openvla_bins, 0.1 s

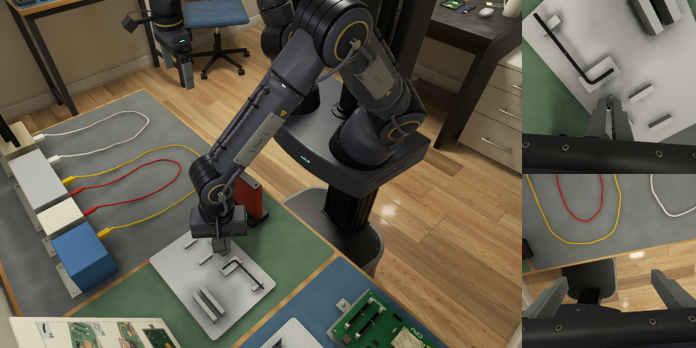R -208 -255 882, 1 69 72, -57 -59 57, 110. L -84 163 777, 1 69 73, -100 4 -3, 7. Base. Camera 699, -1 -69 -72

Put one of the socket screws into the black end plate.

128 128 128 128 128 128 255 127 119 119 128 128 128 0 128 128 128
